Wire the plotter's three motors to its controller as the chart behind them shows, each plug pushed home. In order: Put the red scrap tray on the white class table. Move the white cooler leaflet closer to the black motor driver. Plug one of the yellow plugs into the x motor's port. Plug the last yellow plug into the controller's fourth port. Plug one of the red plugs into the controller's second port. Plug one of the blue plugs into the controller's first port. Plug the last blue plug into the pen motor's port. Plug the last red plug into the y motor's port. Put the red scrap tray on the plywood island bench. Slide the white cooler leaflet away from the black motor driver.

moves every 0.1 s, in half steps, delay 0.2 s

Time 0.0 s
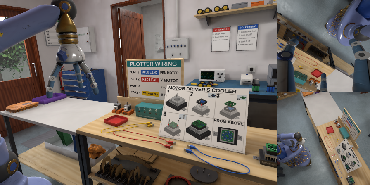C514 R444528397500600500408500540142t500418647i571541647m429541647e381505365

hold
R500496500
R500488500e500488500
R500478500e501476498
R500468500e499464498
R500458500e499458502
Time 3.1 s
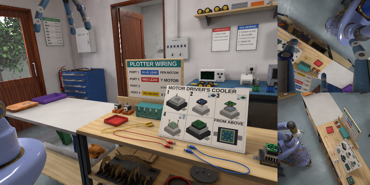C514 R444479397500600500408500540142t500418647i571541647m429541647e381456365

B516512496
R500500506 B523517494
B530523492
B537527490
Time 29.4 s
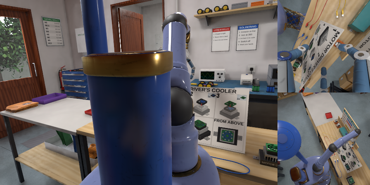C514 R558539495491598485549517585089t500447646i546526647m454526647e537479427

B500473500
B500477500
B501482500
B501487500
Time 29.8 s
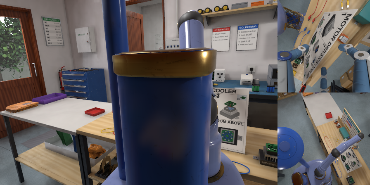C514 R570539489491598485549517585089t500447646i546526647m454526647e549479421

B500492500
hold
hold
hold
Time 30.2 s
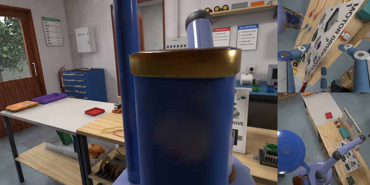C514 R576539486491598485549517585089t500447646i546526647m454526647e555479418

hold
hold
R509506498
R519514497
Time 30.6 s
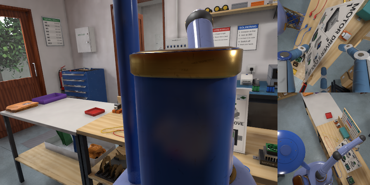C514 R576539486491598485549517585089t500447646i546526647m454526647e555479418

R534524497500502500500
R540530497
R537528496
R526520497
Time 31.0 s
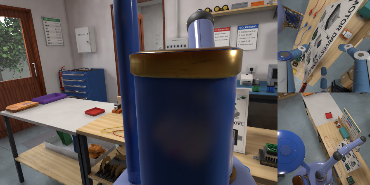C514 R579542485491598485549517585089t500447646i546526647m454526647e557480419

R513510498
hold
hold
R500498500
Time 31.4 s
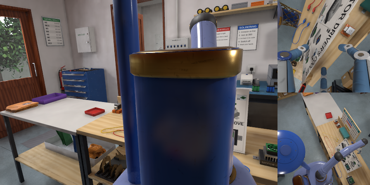C514 R585547485491598485550517585089t500447646i546526647m454526647e559481419

hold
hold
R497512503
R494526507500502500500
R491540504
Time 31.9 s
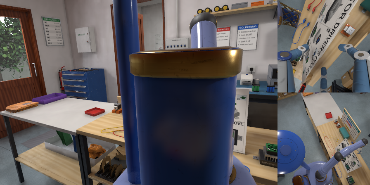C514 R585547485491599485550517585089t500447646i546526647m454526647e559481419

R490550497
R489550488
R487546482
R488534482
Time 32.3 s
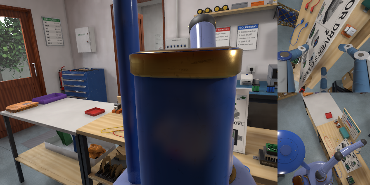C514 R583554485491598485551518584089t500447646i546526647m454526647e558482420

R492522485
R496512493
hold
hold
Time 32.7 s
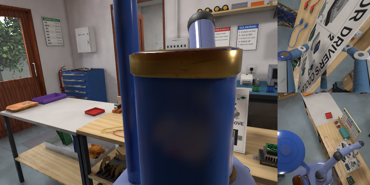C514 R581562482491598485551517584089t500447646i546526647m454526647e557480418

hold
Rt500505500i496498500m504497500
hold
Rt500505500i496498500m504498500
Rt500505500i496498500m505498500
